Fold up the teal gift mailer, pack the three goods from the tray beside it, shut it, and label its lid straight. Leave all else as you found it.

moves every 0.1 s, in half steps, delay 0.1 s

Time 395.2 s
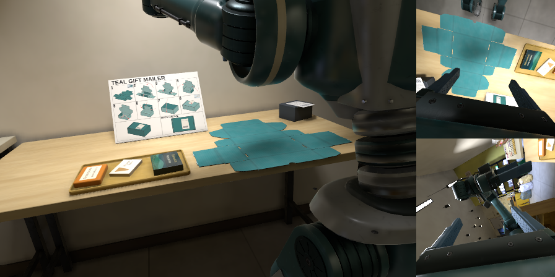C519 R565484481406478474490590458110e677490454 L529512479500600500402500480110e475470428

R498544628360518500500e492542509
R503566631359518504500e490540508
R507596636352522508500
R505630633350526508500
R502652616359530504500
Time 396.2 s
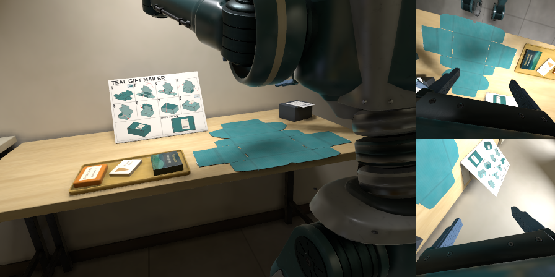C519 R565540534421530553448421467110e665506461 L529512479500600500402500480110e475470428

R510578500468502455500e469498514
R517564495474498454500e468486516
R524552490478494455500e473490511
R531544486480494457500
R534536482479492459500
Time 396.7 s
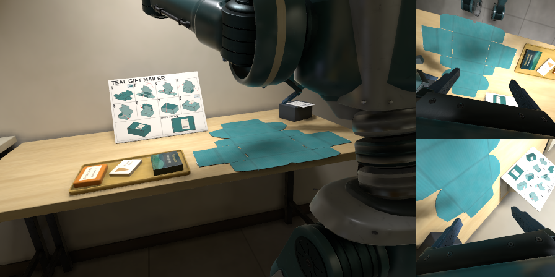C519 R570558533442571540420442486110e657504465 L529512479500600500402500480110e475470428

R536528482481490460500
R536520480480490464500
R537512479482490468500e480492508
R535506478483490470500e480494508
R532502480485492473500e483492505
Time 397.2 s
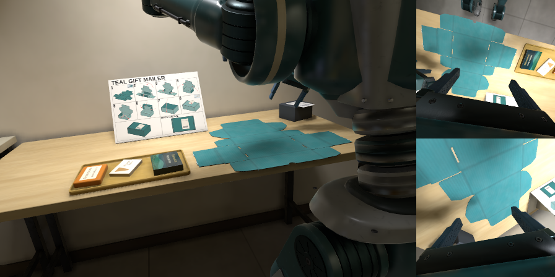C519 R580564528467592521406469487110e652501467 L529513479500600500402500480110e475471428

R528498479484492477500
R528498481486492479500
R524496482485492481500
R519492483487494483500
R517492485490496486500
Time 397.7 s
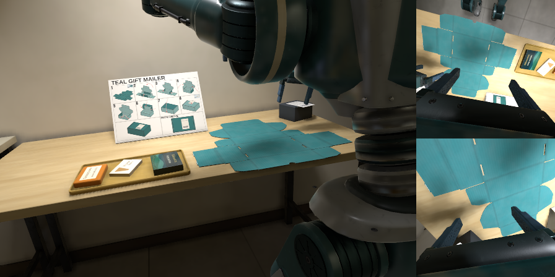C519 R587563522485599505402486483110e648498468 L529513479500600500402500480110e474470428

R514494489492496490500
R512496492493496493500
R507496493495498495500
R505498495
hold
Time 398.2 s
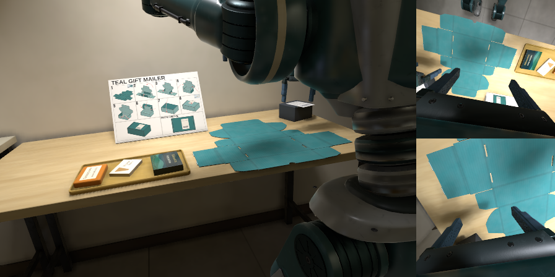C519 R590562520493600499402493481110e647497468 L529512479500600500402500480110e474469428

R502500500500500498500
hold
hold
R498528502 L485542515500500498500
R498558502500500502470 L470584531500500498490
